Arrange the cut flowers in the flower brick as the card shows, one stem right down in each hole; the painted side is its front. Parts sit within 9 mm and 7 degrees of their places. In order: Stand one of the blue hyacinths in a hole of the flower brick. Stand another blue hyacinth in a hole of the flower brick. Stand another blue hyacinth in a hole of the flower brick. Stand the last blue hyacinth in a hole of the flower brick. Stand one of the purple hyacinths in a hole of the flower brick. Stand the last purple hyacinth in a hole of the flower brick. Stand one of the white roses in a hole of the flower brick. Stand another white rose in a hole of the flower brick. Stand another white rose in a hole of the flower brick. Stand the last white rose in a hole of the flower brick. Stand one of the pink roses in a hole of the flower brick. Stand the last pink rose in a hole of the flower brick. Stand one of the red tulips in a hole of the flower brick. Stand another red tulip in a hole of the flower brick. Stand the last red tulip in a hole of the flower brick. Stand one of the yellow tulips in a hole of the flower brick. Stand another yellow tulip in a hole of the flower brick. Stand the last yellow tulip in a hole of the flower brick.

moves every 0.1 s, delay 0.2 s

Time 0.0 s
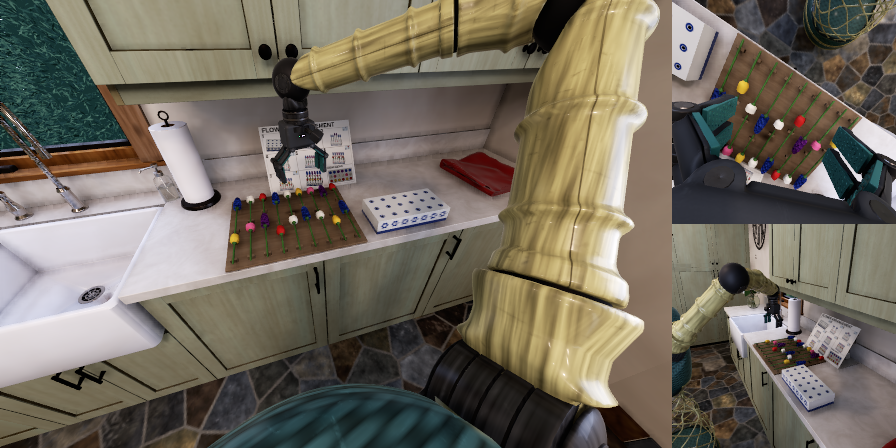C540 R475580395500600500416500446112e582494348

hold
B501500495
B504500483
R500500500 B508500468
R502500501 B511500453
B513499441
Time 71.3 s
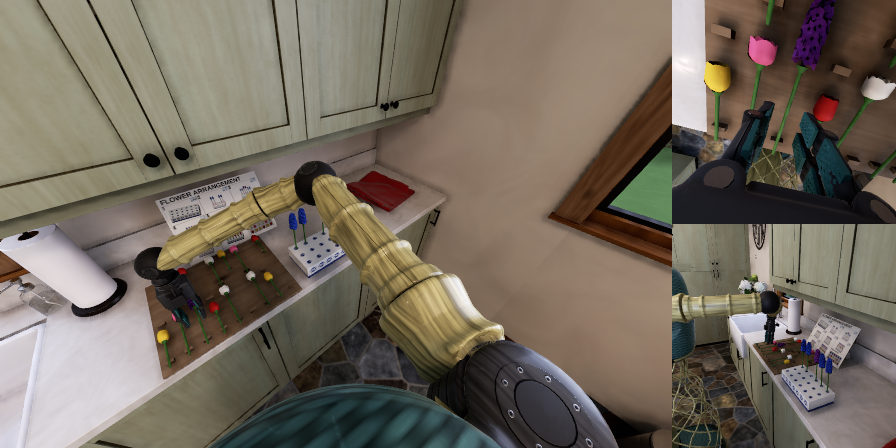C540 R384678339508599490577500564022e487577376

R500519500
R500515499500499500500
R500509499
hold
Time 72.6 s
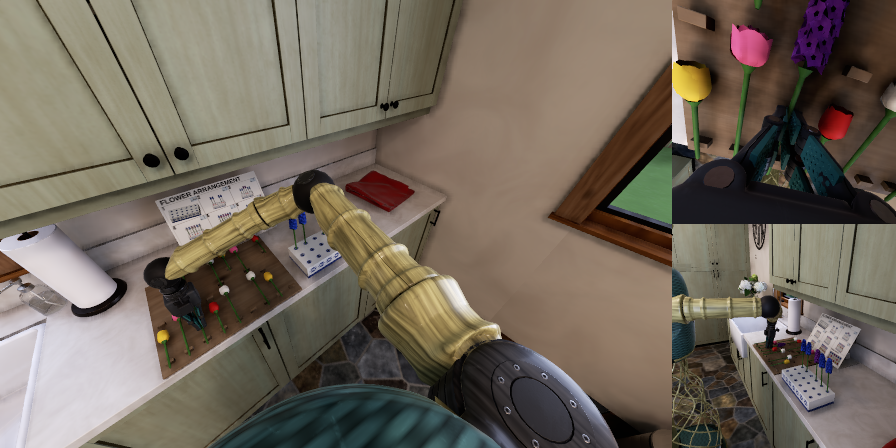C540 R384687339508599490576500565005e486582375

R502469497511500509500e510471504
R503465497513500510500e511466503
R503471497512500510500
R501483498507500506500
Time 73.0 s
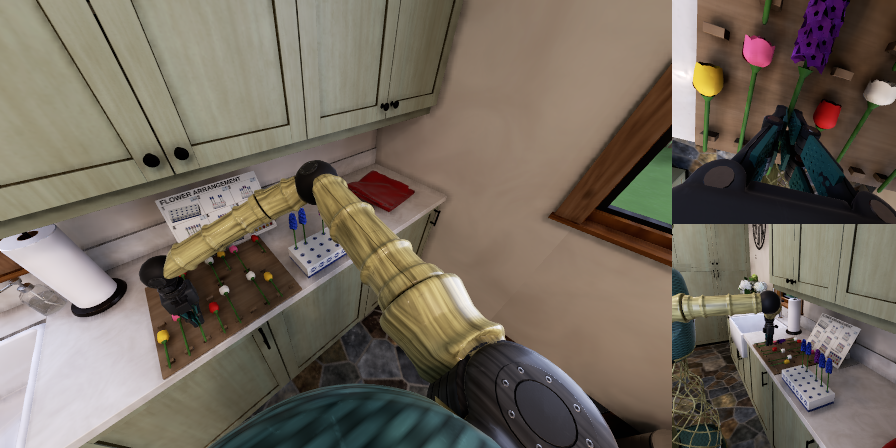C540 R384678338498600502576500564005e490571377

hold
hold
hold
hold
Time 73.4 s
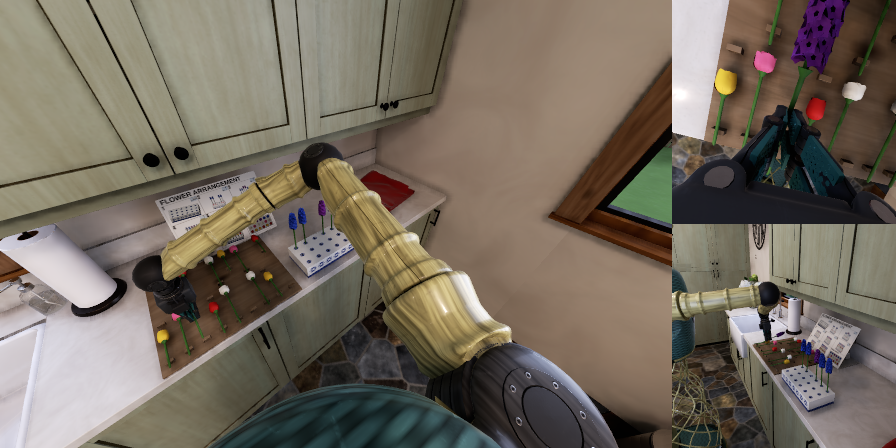C540 R385671338491599511577500564005e491565377

hold
hold
hold
R501500500
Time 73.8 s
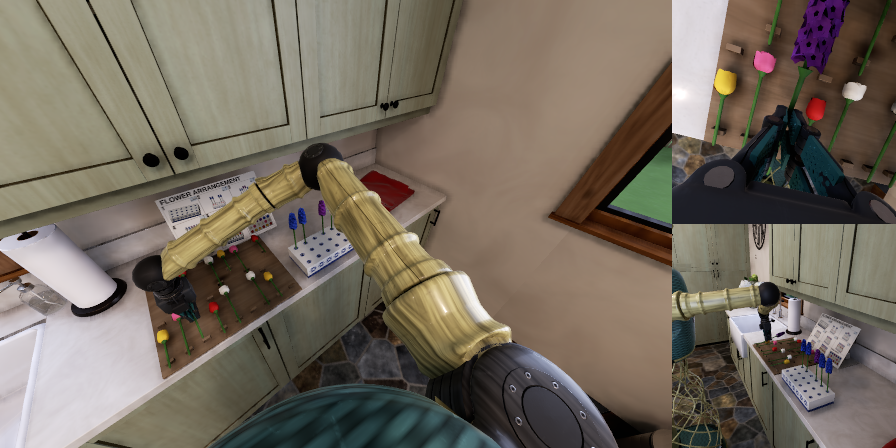C540 R385671338491599510577500564005e491566377

hold
hold
hold
R504498504502500502500
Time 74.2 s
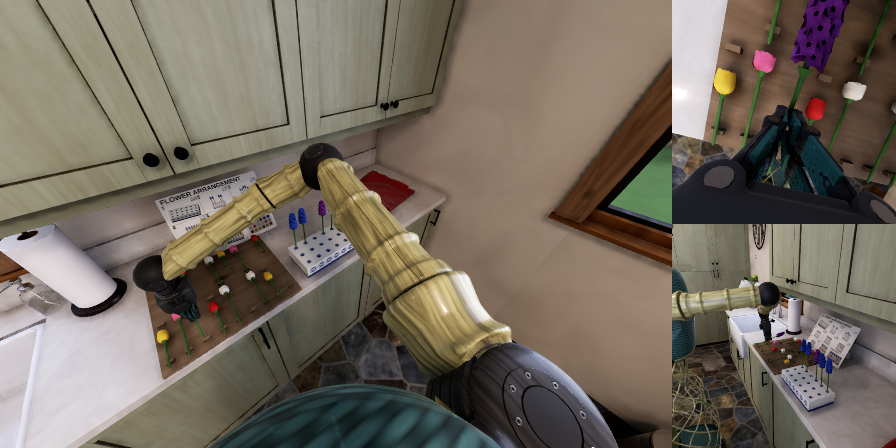C540 R385671338491599510577500564005e491566377

R511495510504500504500
R523491518508500506500
R532488525511500509500
R538486529512500510500
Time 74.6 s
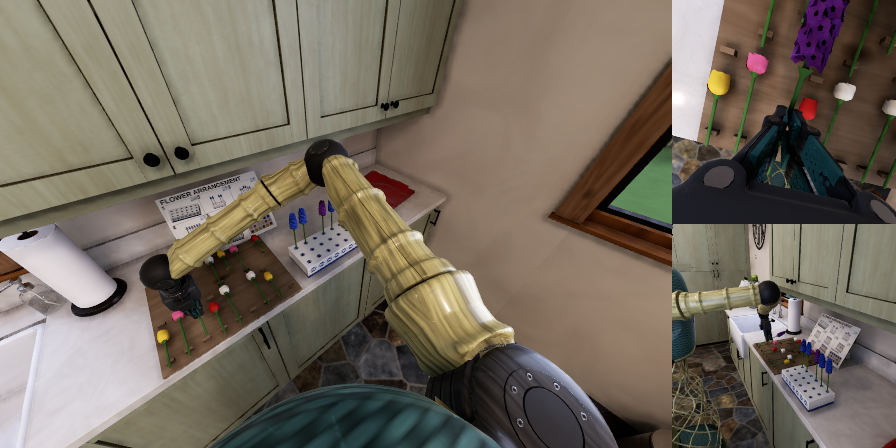C540 R390669342486598517577500564005e498562379

R541486530513500510500e550486512
R542487530514500511500e552493511
R542487530514500511500
R543488530514501511500
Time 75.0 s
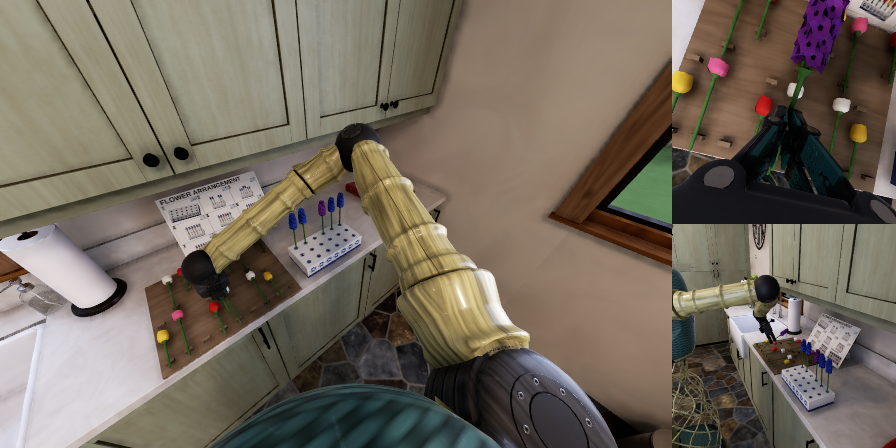C540 R408663356470589535576500564005e520556384

R543489529514501511500
R544490529514500511500
R544490529514500511500
R544491529514500511500
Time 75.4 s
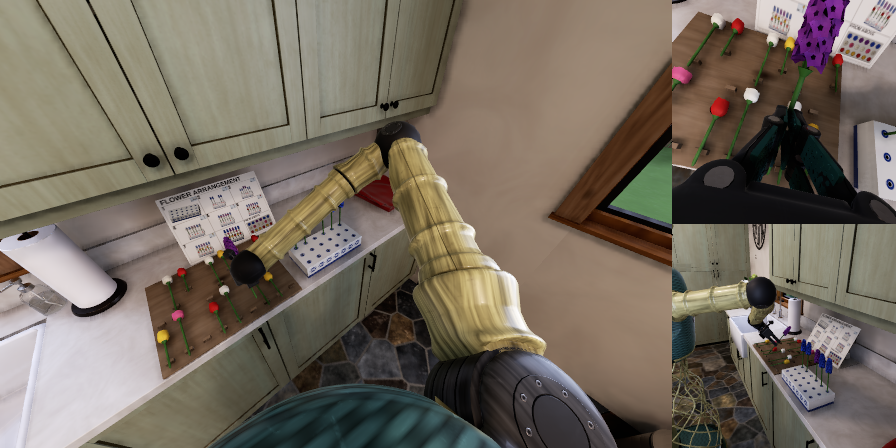C540 R427658369456573552577500564005e545557387

R544492530514500511500
R544494531513501511500
R544495531513501510500
R543496533512500509500
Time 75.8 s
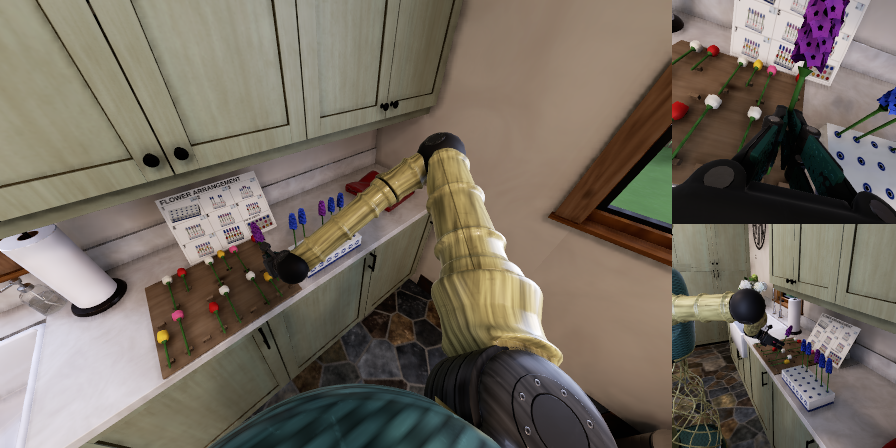C540 R446654382446553565577500564005e574565385

R542497534511500509500
R541497535510500508500
R540498536509500507500
R538499539508500506500
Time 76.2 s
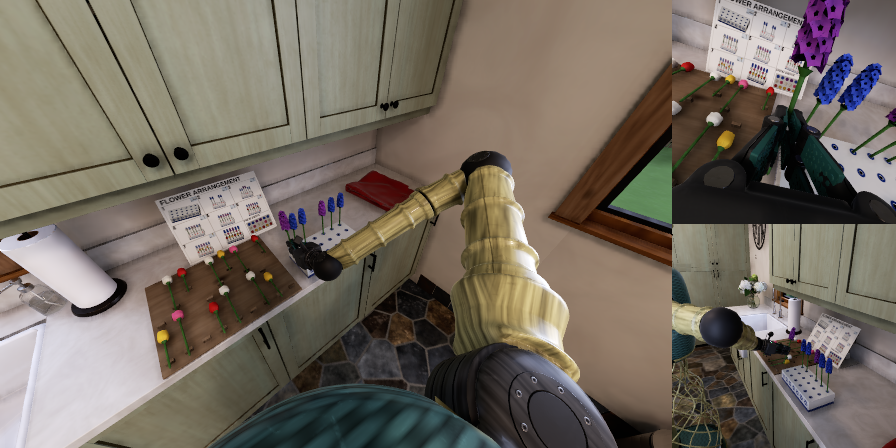C540 R464652396440535572577500564005e601573376

R534499541507500506500
R527500545506500505500
R519502547506501505500
R504504543505501504500
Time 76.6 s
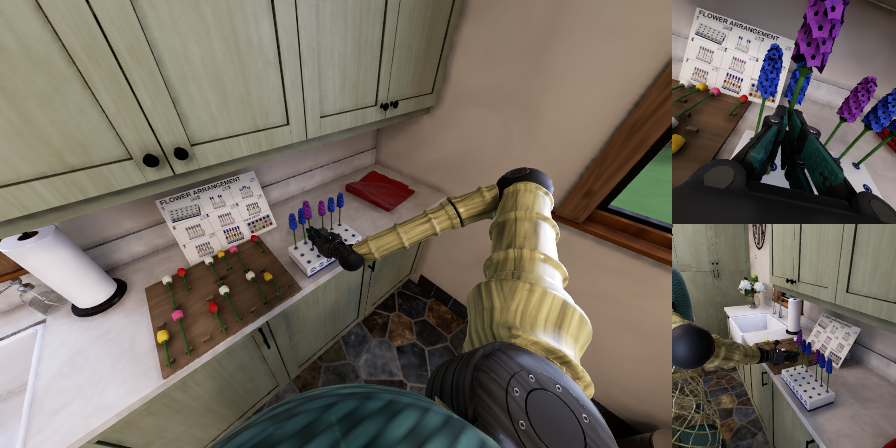C540 R478652415437521575577500564005e618578366

R492505536504500503500
R488504524
R490502512501501501500
R493501503
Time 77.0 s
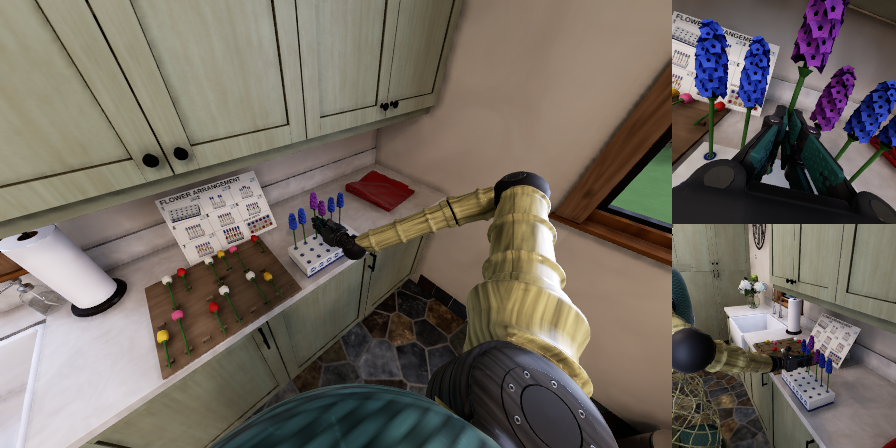C540 R478654431436514576577500564005e614580368

R497500500501500500500
hold
hold
hold
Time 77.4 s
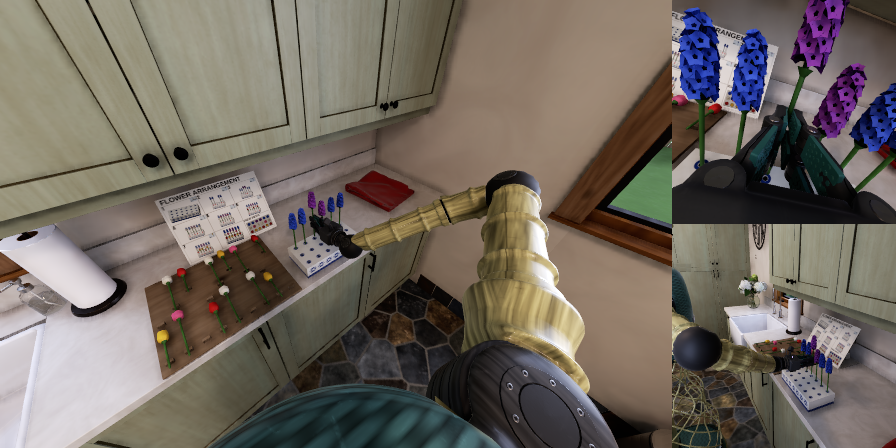C540 R477655432437513576577500564005e612580370

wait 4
R499503499
R499507499
R499512499
R499516499
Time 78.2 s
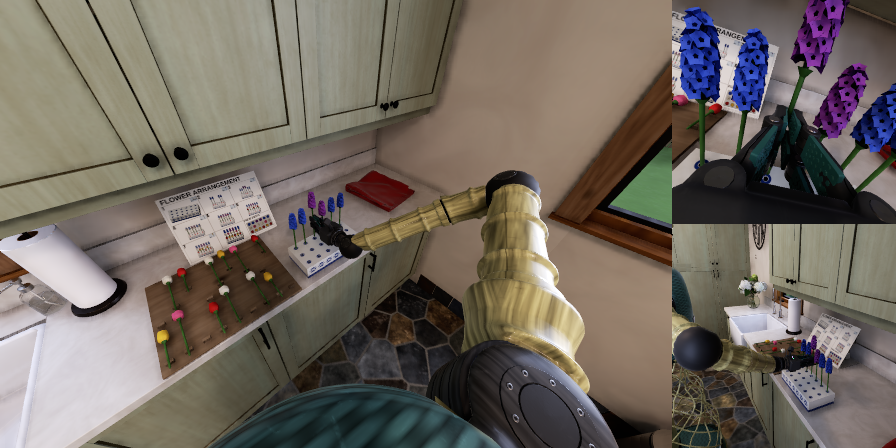C540 R476655431437513576577500564005e611581371

R500520499
R500522500
R500521500
R499517499
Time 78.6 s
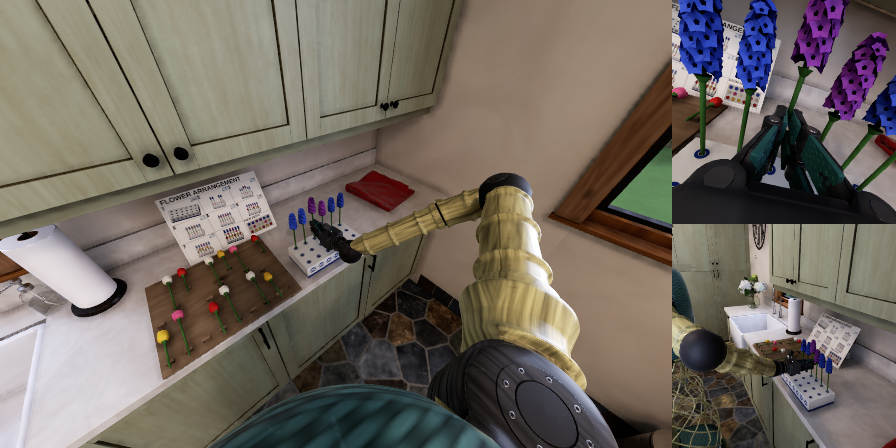C540 R476663431437513576577500564005e608584372

R500509499
R500502499
hold
hold
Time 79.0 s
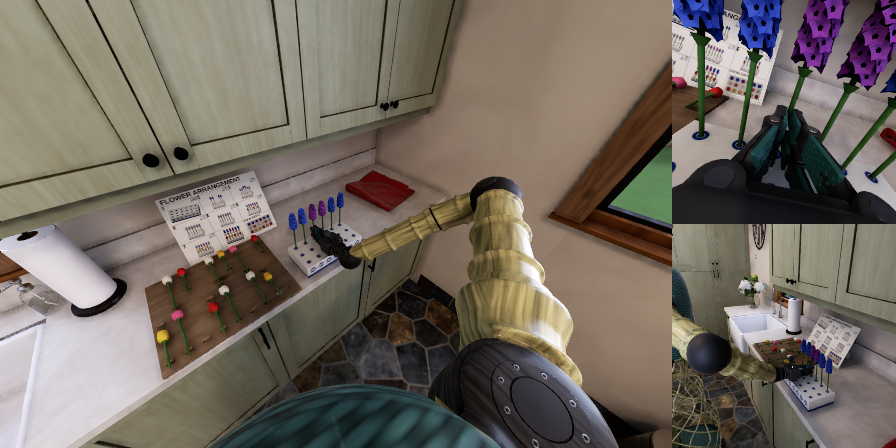C540 R476669431437513576577500564005e606586373

R499499500500500500520
hold
hold
hold
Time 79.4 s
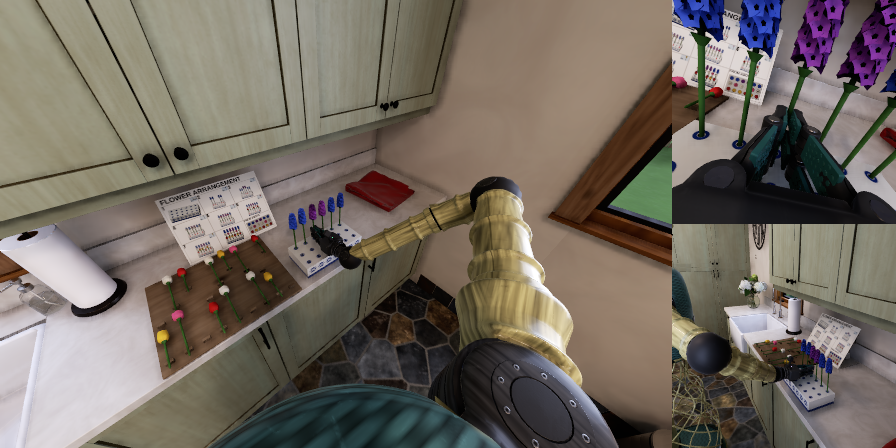C540 R476669431437513576577500564020e606586373

R500500498
R504500494
R509499488
R514493478497500498500
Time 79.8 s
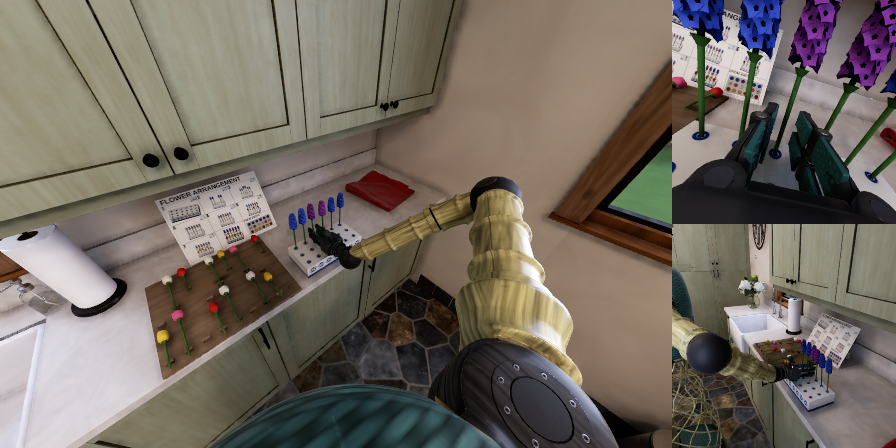C540 R477669431437513576577500564026e607586373

R515487468494500495503
R508482465491500492500
R499482467488500490506
R489488471486500489500
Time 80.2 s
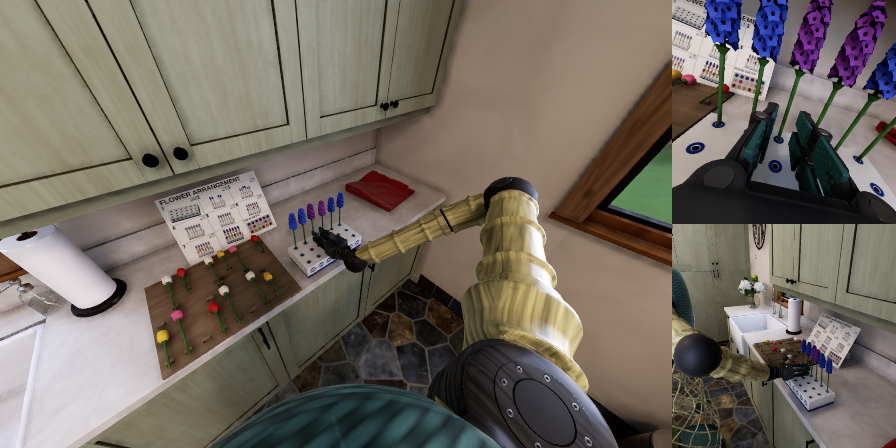C540 R482666420438521575577500564029e616582367

R484496475485500488507
R481500478486500488500
R479503479486500488500
R476505479485500488500
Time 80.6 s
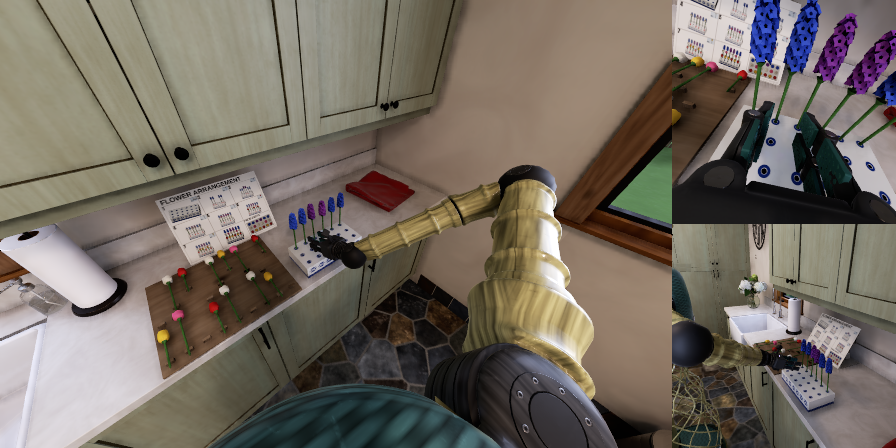C540 R478662408443545569577500564040e612571369

R473505480485500487500
R471506480485500487500
R470507481486500488500
R471507481486500488500
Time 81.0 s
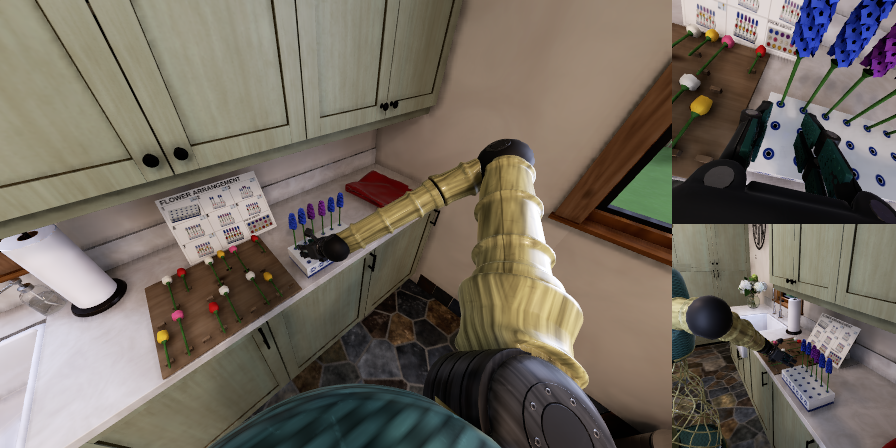C540 R468664400453568557577500564040e592556377

R471508482485500488500
R471508482485500487500
R470507482485500487500
R469507481486500488500
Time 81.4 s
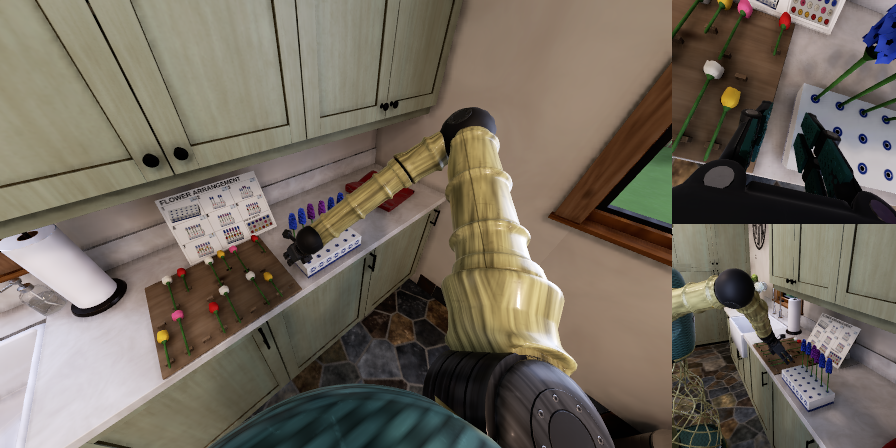C540 R454668391469587538577500564040e565541381

R470508482486500488500e442487498
R471508482486500488500
R471508482486500489500
R470508482485500489500
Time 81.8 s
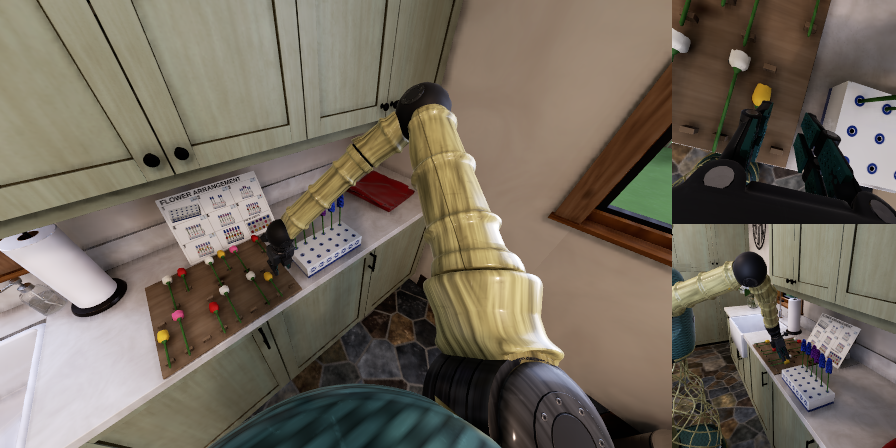C540 R443672384483596521577499564040e539535381

R471508482486500489500
R475507483487500490500
R479506486489500491500
R485504491493500494500
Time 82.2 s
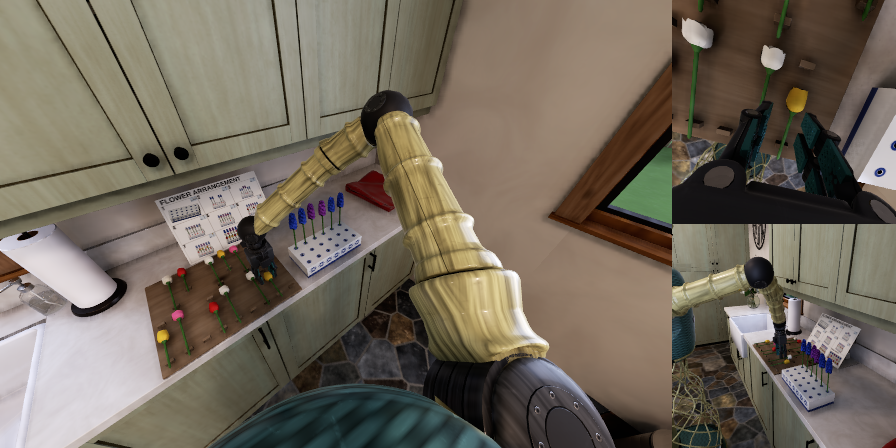C540 R431675376500600500577500564040e523542381

R491502494496500497500
R497501497
hold
hold
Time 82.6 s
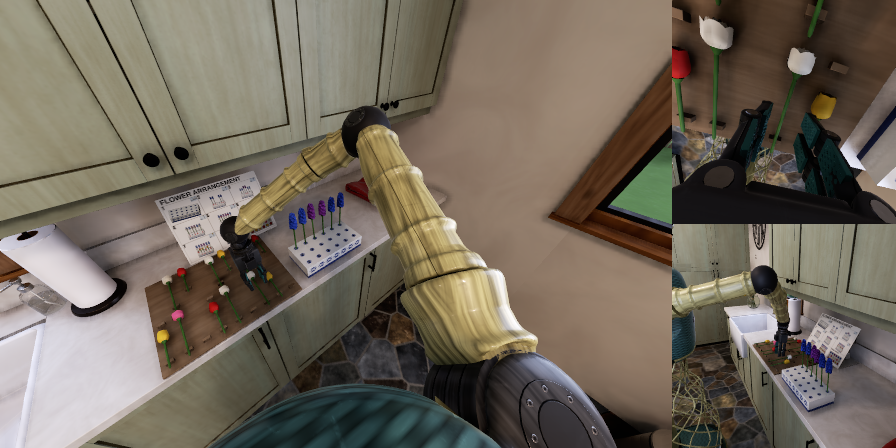C540 R425677372508599490577500564040e517547382

hold
hold
R500500500
R500500501
hold
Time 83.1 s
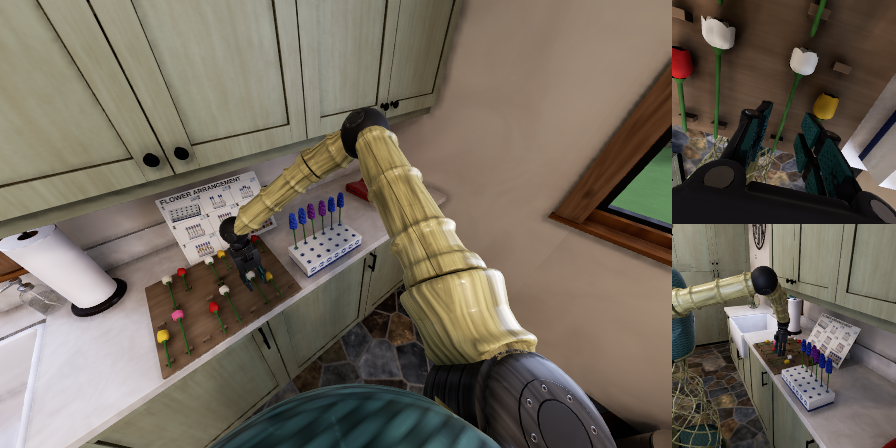C540 R425677372508599490577500564040e517547382

hold
hold
R500507500500500500482
R499514500
R499519501
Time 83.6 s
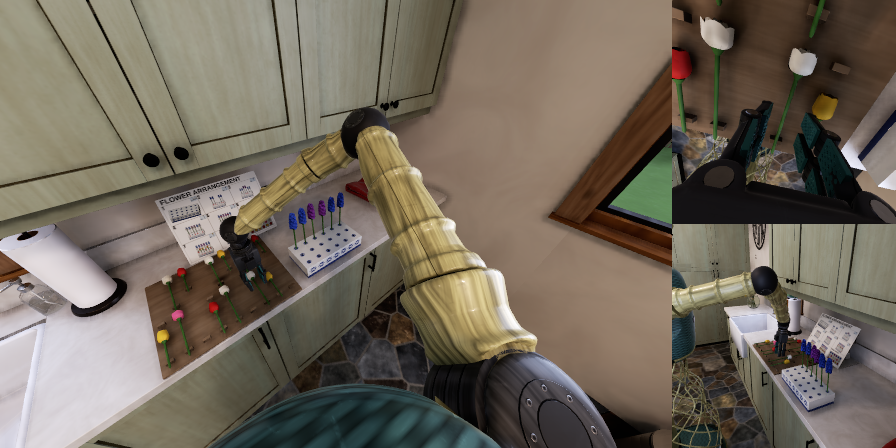C540 R425677373508599490577500564040e517548382

R499520501
R500517500
R500511499
R500506500
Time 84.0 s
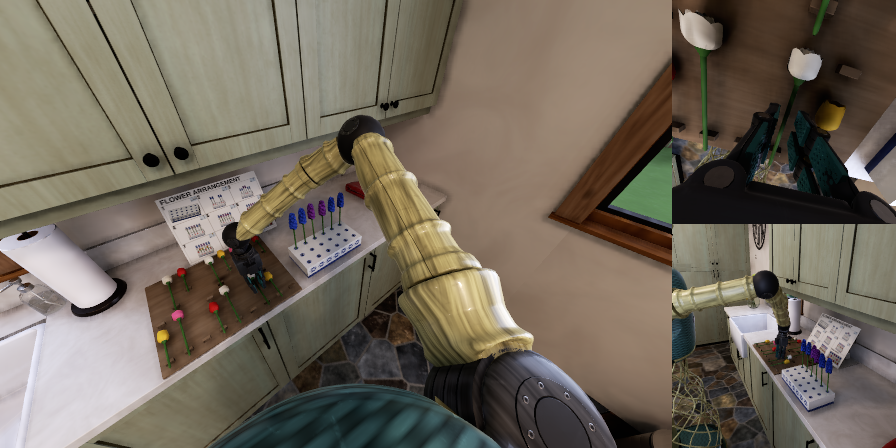C540 R425686373508599490577500564022e514553382

hold
hold
R500499500500500500478
hold
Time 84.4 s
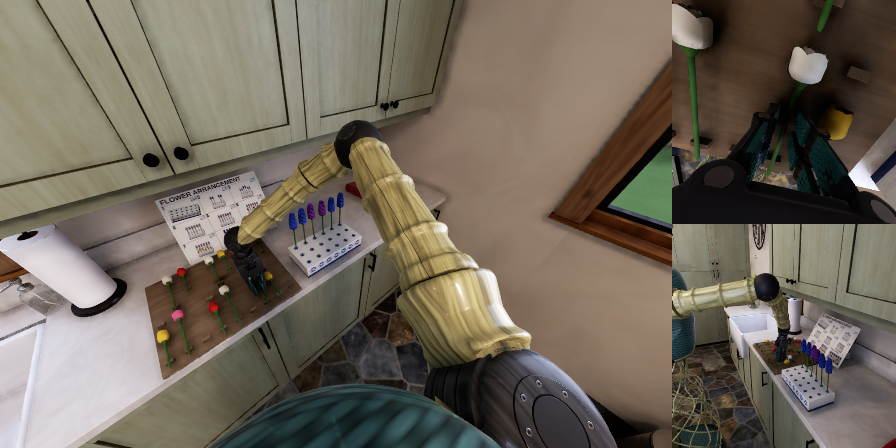C540 R425688373508599490577500564022e514554383

hold
hold
hold
R500497499
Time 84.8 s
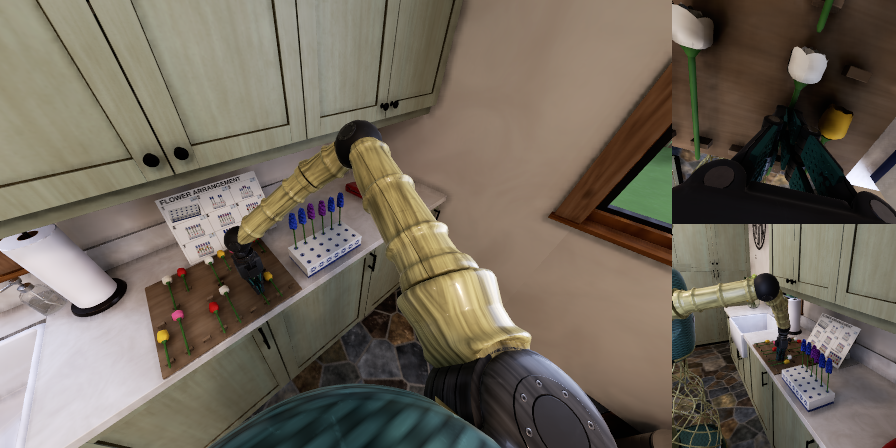C540 R425687373508599490577500564005e514554383

R500492499502500501500
R501479499506500505500
R502468498511500509500
R502465496513500511500
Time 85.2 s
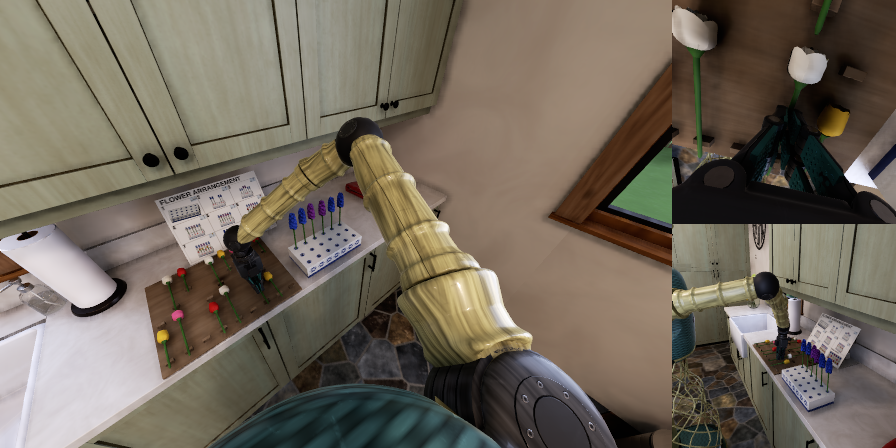C540 R425683373505600494577500564005e516549382

R502471495512499510500
R501483497507500506500
R500495500
hold
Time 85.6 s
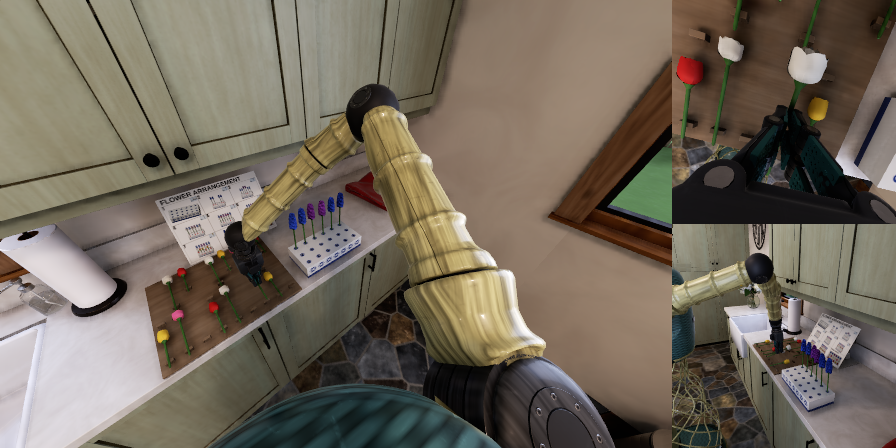C540 R426671372491599511577500564005e520534378

hold
R503497502502500501500
R509493504505500503500
R517488508509500507500
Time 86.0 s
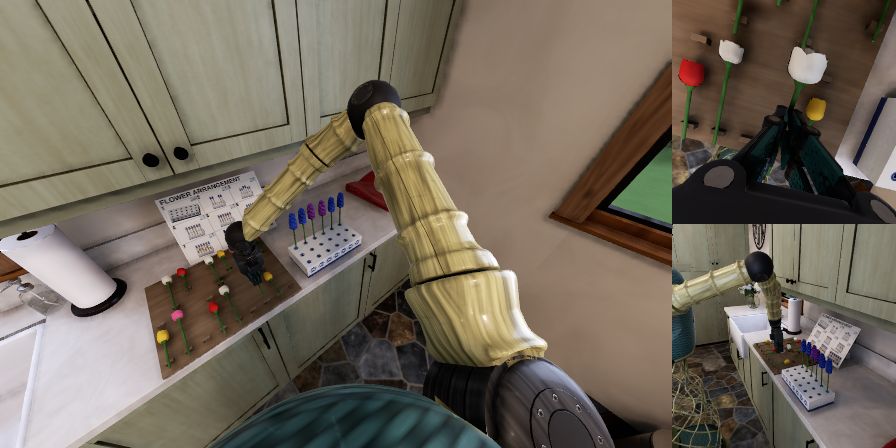C540 R426671372490599512577500564005e521533378

R524485513512500510500e532483498
R529483514513500511500e544490501
R532483514514500511500
R534483516515500512500
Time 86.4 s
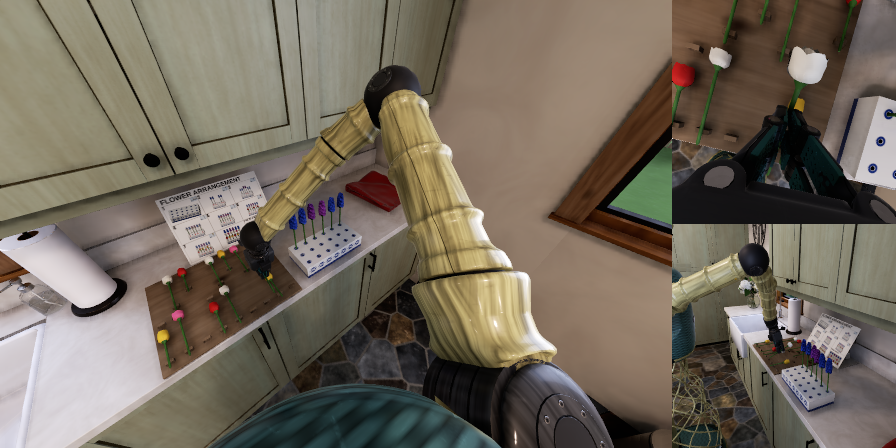C540 R436665377478594527577500564005e534527377

R535484518515500512500
R537486520515500512500
R540487522515500512500
R541489523515500512500e573530494
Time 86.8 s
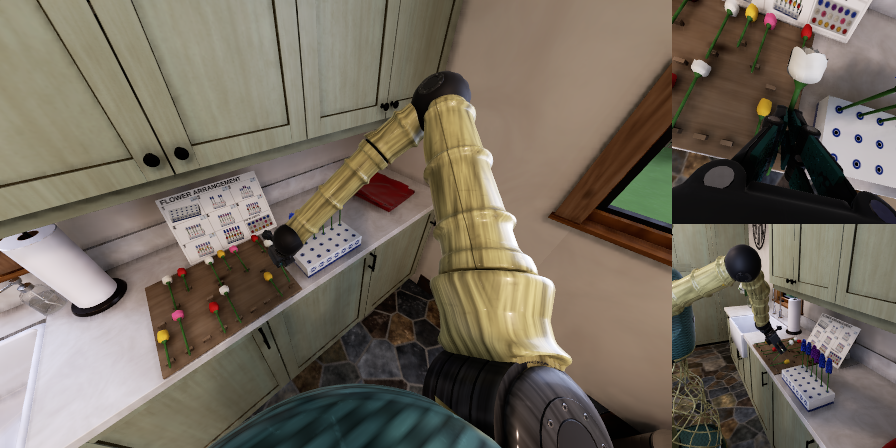C540 R451658385462580546577500564005e562533379

R542491524514500511500e573532489
R542492526514500511500e575538484
R543494528513500511500
R545495531513500510500
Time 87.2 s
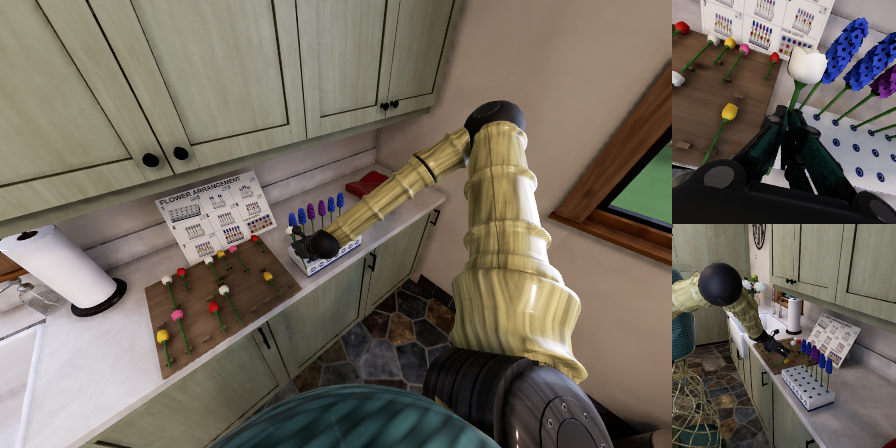C540 R469653395449561561577500564005e595547374

R546497533513500510500
R544498534512501509500
R543499535511501509500
R541500538511500509500
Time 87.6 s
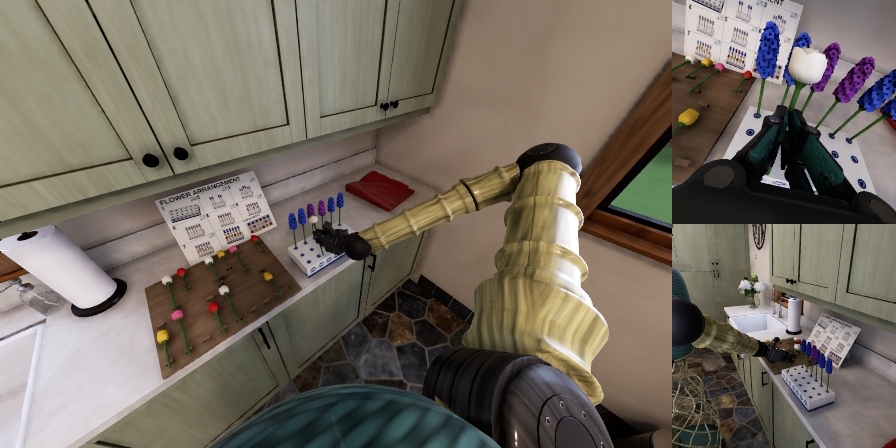C540 R488652409441541570577500564005e624566360

R540503540511500508500
R536504542509500507500
R532504544508500506500
R525504543507501505500
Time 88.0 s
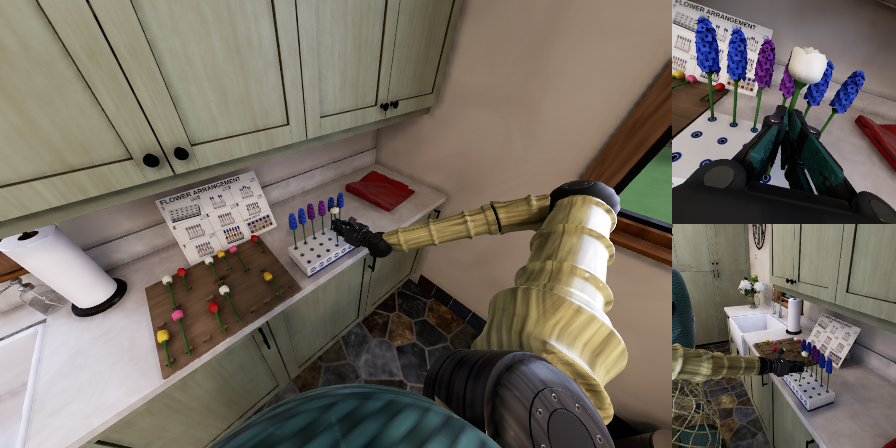C540 R505652427437523575577500564005e638578348

R517504540505501503500
R508504530503500502500
R502502520
R500501509
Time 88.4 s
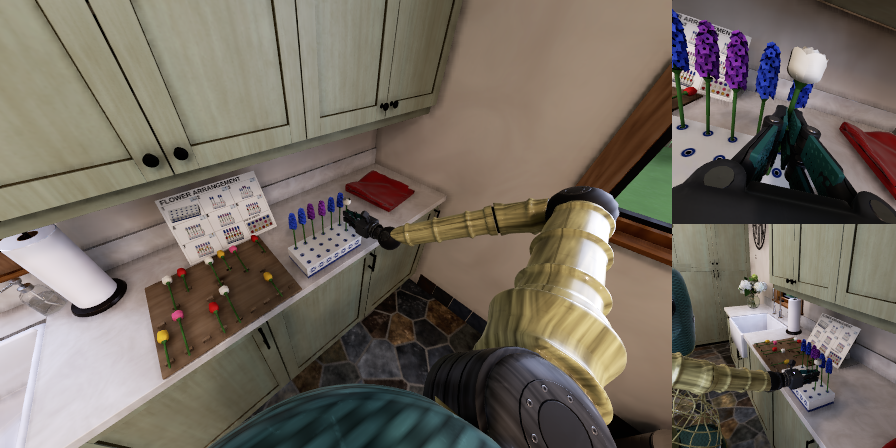C540 R513654443436513576576500565005e637579350

R500499502
hold
hold
hold
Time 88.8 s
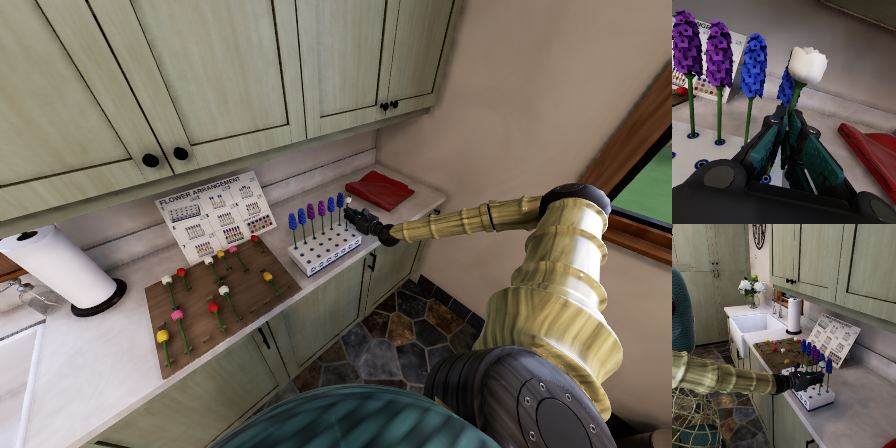C540 R513654446436513576577500564005e636579352

R499500500
R499501500
R500504500
R500508500
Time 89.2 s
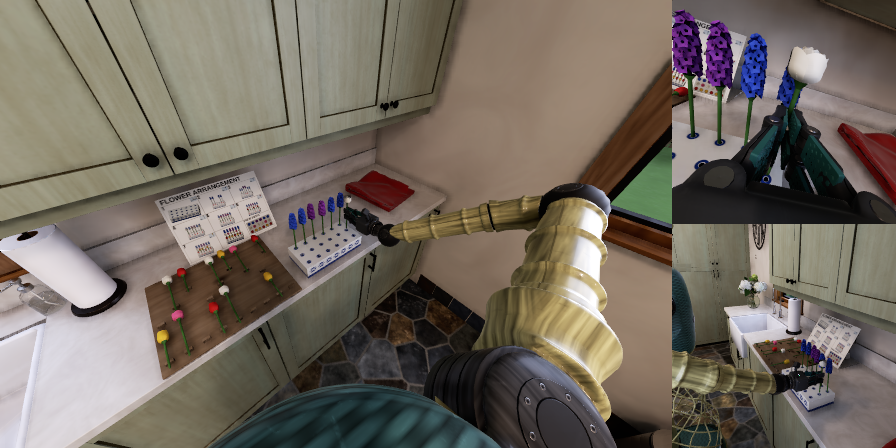C540 R513655446436513576577500564005e635579352

R499512500
R499515499
R500520499
R500522500
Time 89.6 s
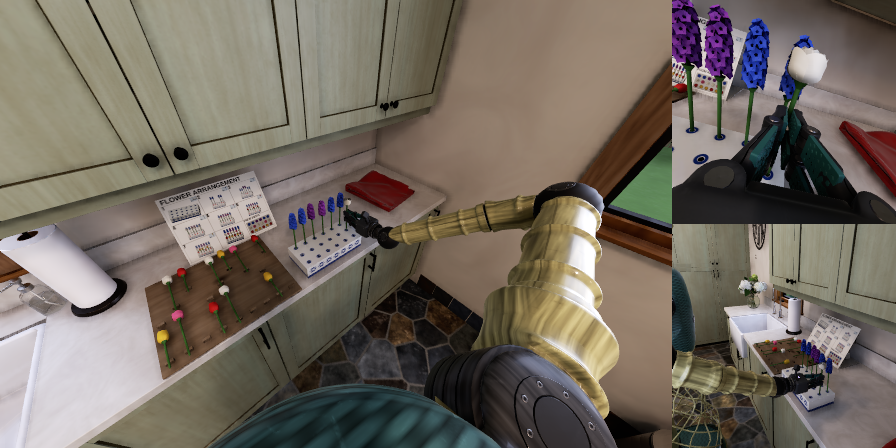C540 R513660446436513576577500564005e633579354

R499520500
R500515500
R499507499
hold
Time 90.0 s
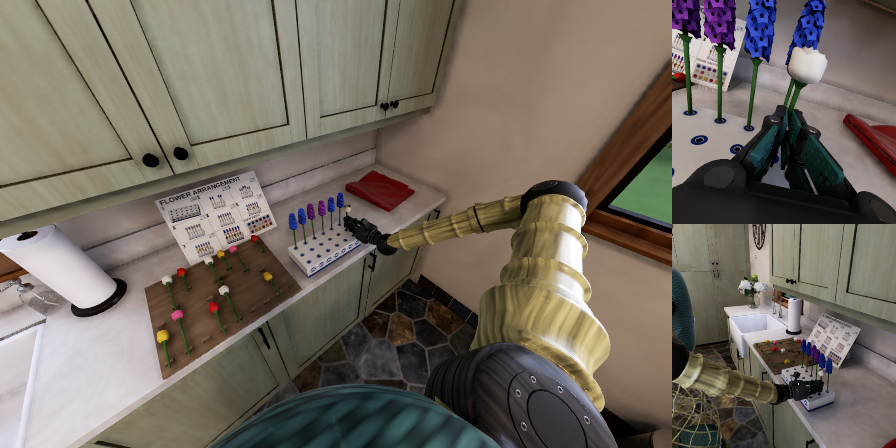C540 R513669446436513576577500564005e628581358

hold
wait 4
R500499498
hold
R499499499
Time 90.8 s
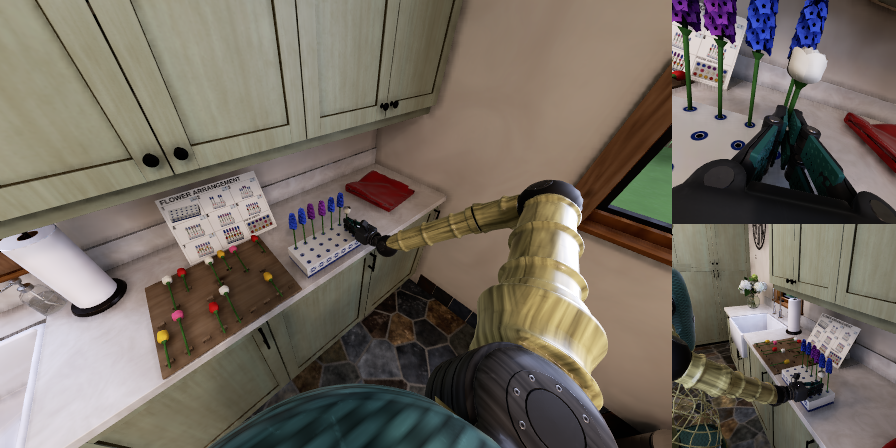C540 R513669446436513576577500564005e628581358

hold
R499499500500500500520
hold
hold
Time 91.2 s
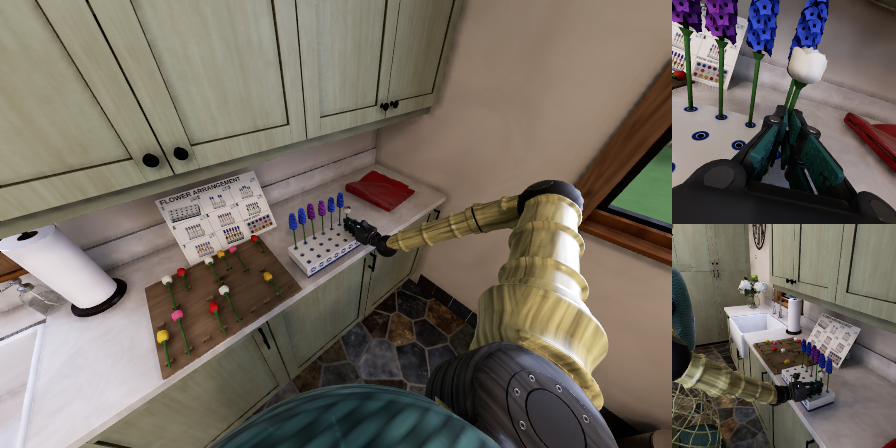C540 R513669446436513576577500564006e628581358

hold
R501500497
R505500492
R509499484
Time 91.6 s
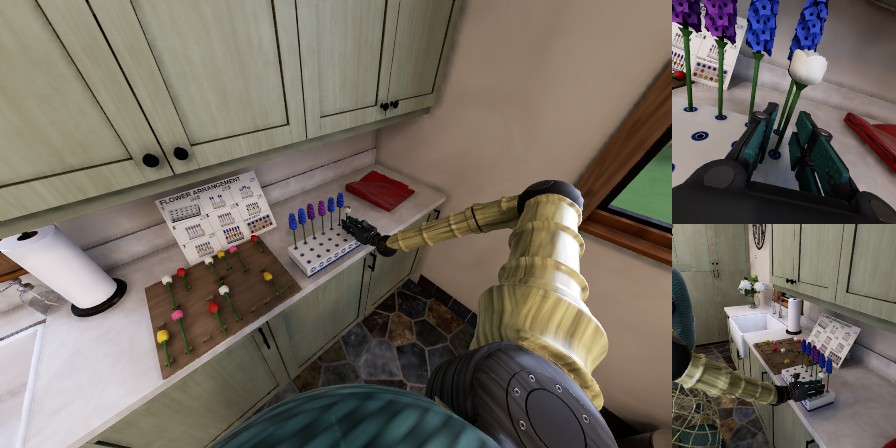C540 R513669446436513576577500564026e628581358

R510499471498500498500
R505499459496500496500
R490498454493500494500
R474497455490500492500
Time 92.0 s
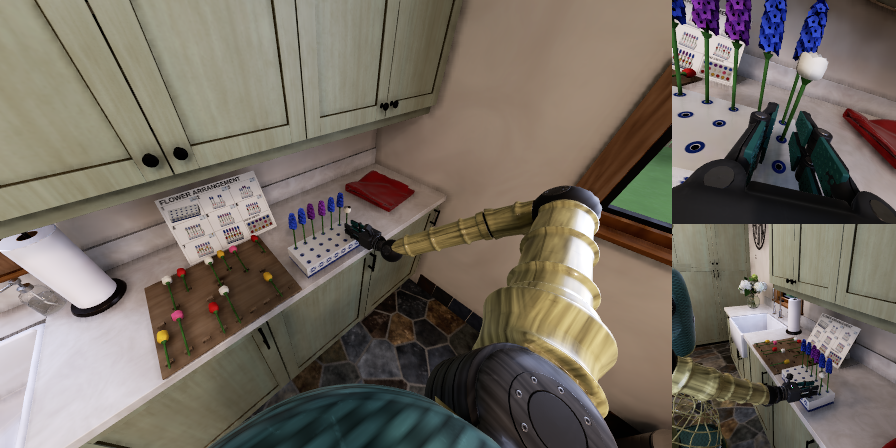C540 R517669434437517576577500564026e637582350

R462498459489500491500
R458498462489500491500
R457498463488500491500
R457498465488500490500e456466535
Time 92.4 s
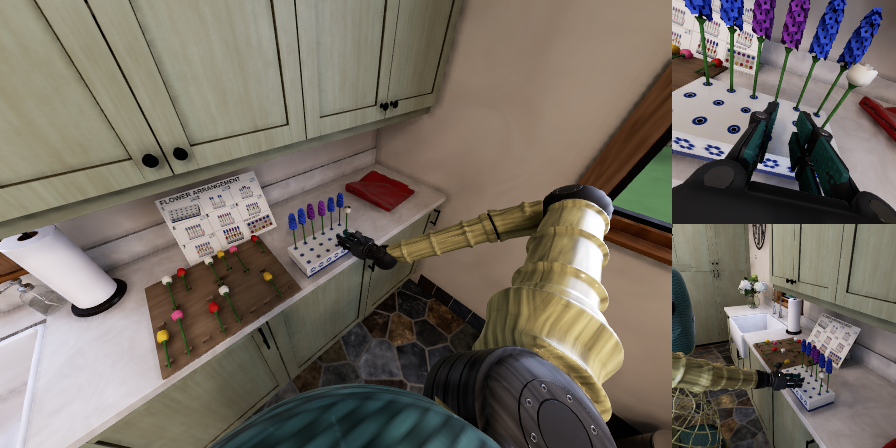C540 R503668416441536572577500564026e633577353

R456499467488500489500e441459540
R455500470487500489504e437461537
R454501472487500489500e441473531
R453501473487500489508e439477528
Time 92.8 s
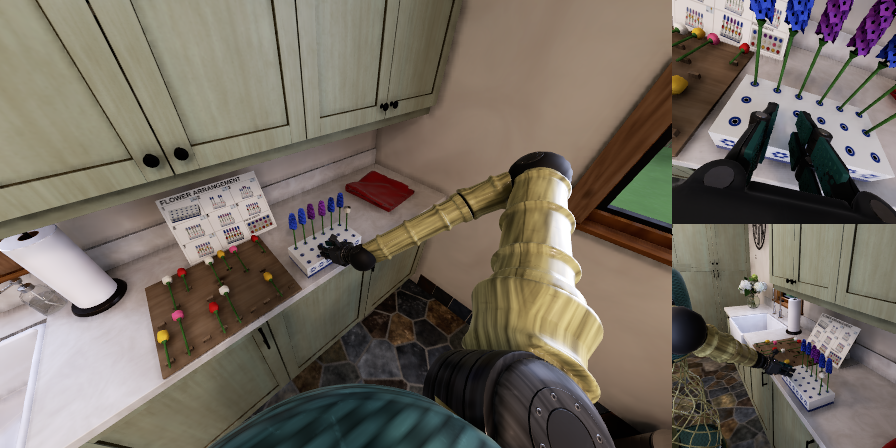C540 R485668401448557563577500564027e611562369

R453501474486500489500e440484524
R452501476486500488504e440486521
R452503476485500488500e435483518
R452502477485500489500e428475513
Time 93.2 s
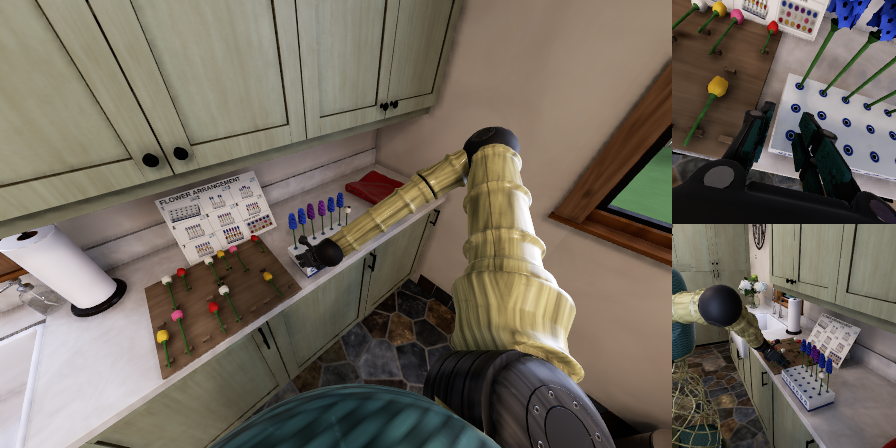C540 R465669390459577550577500564039e585555380

R453503476486500489500e426474508
R454503476486500489500
R455504475486500489500
R457505476487500489500
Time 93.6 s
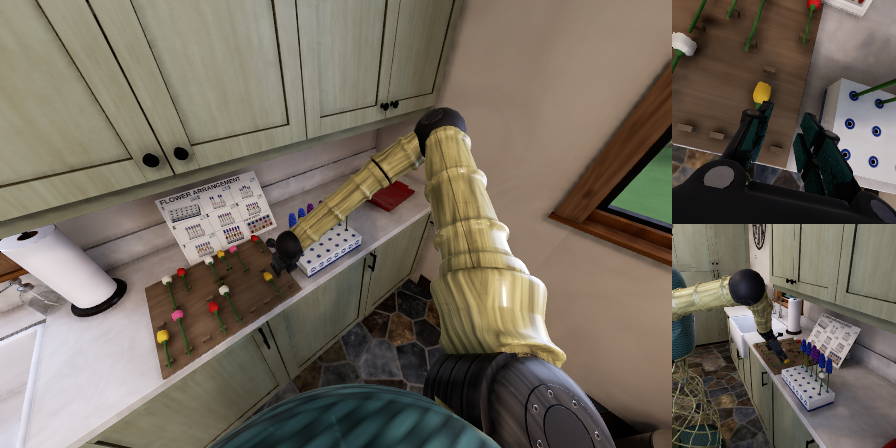C540 R444671380474591532577500564039e553545384

R458506476487500489500
R457505475486500489500
R457505475486500489500e449517497
R458506474487500490500e453523497
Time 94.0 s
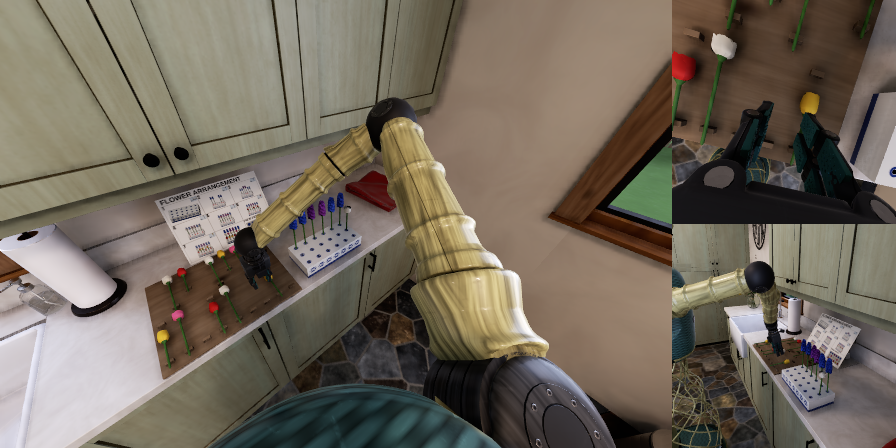C540 R425673369490599513577499564039e525544382

R461506476488500491500e457525496
R466505479490500492500
R475504484492500494500
R484502489495500497500
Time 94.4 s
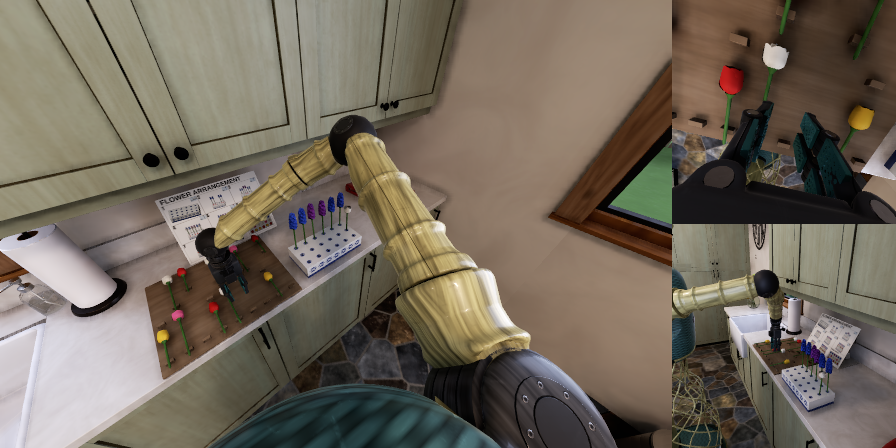C540 R408675359505600495577500564039e506553380

R493501495498500499500
hold
hold
hold
